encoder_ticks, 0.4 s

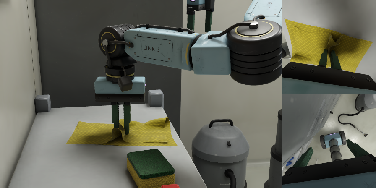R joints 88 13 -78 105 -89 102 -87, 356 11 1133, 0 0 -100, 0 -100 0, 110. L joints -43 65 41 108 71 -91 125, 250 563 974, 0 0 -100, 82 57 0, 12. Torso joints 390. Camera -294 1190 1314, 59 -76 -29, -79 -61 -1
3044,2191,1160,3248,1033,3204,1055,110,1558,2783,2516,3277,2856,1008,3475,12,390

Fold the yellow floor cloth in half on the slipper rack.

3045,2190,1160,3246,1033,3205,1055,110,1558,2781,2511,3272,2858,1010,3471,3,390
